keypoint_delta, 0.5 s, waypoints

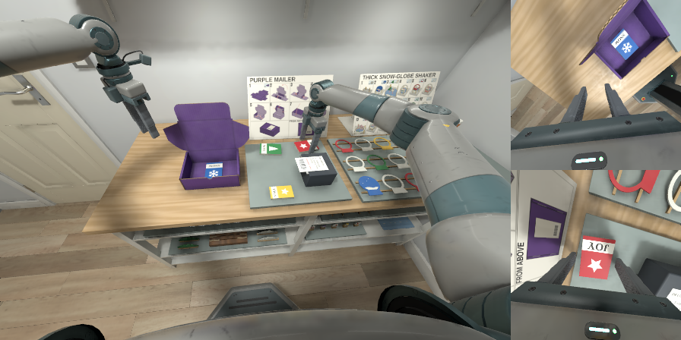R 253 550 649, 0 100 -1, 22 -1 -97, 96. L -359 350 478, 0 100 0, 84 0 -54, 44. Base. Head -6 49. Camera 1386, 0 76 66, 100 0 0

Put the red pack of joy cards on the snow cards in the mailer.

R500506500498499501500500501 L500500500500500499500499500 B500499500 E501500
